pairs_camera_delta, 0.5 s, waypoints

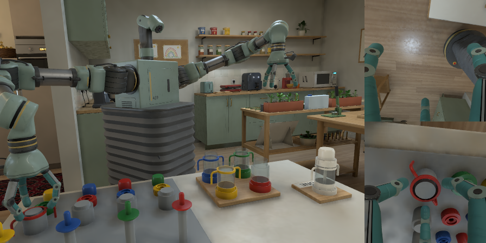R -381 217 614, 4 98 17, 17 -17 97, 63, tips 0 -40 146, 34 20 146, -34 20 147. L 444 -175 1129, 4 98 17, -60 16 -78, 142, tips 0 82 147, 71 -41 147, -71 -41 147. Base. Camera 373, -4 -98 -17

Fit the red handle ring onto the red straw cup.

R: position x=+0 y=+11 z=+2 rotation rx=+0.1 ry=+0.0 rz=+0.0 grip=-11 thumb thumb_x=+0 thumb_y=+7 thumb_z=+0 index index_x=-7 index_y=-4 index_z=+0 middle middle_x=+7 middle_y=-4 middle_z=+0 | L: position x=+0 y=+0 z=+0 rotation rx=-0.1 ry=+0.0 rz=+0.0 | base forward=+0 left=+0 turn_left=+0.0
